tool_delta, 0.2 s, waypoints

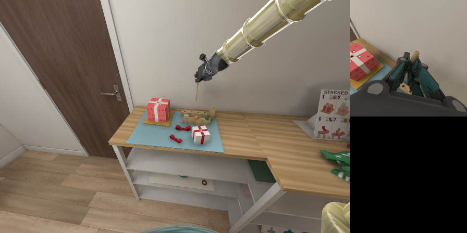R 142 231 738, -22 56 80, 97 0 26, 7. Camera 544, 0 58 81, 100 0 0

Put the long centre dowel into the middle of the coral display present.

R521399518503500498501
